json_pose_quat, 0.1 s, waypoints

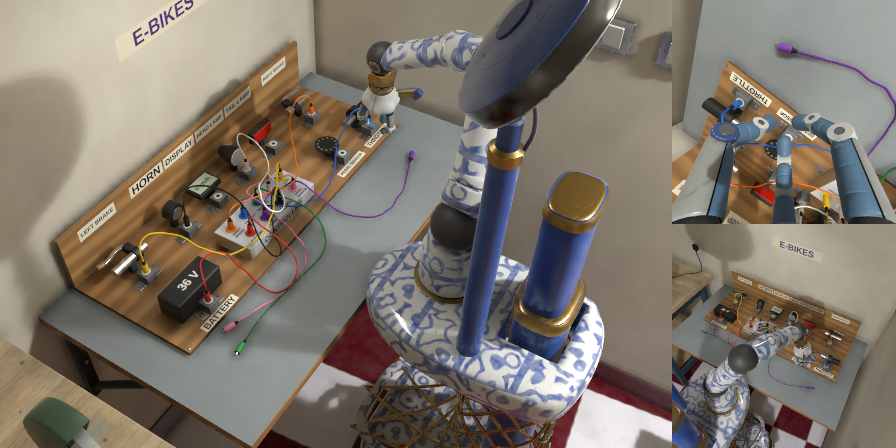R 409 -279 146, 13 -22 -97, -6 97 -23, 21, tips 0 -18 147, 16 10 147, -16 9 146. Base. Camera -342 1078 1387, 38 -58 -72, -84 -54 -1
{"arm": {"position": [0.409, -0.279, 0.146], "rotation": [0.060, -0.038, 0.991, -0.114], "gripper": 0.021, "thumb": [0.000, -0.018, 0.147], "index": [0.016, 0.010, 0.147], "middle": [-0.016, 0.009, 0.146]}, "base": [0.000, 0.000, 0.000]}

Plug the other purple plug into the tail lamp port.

{"arm": {"position": [0.349, -0.334, 0.090], "rotation": [0.023, -0.166, 0.977, -0.134], "middle": [-0.017, 0.010, 0.147]}}
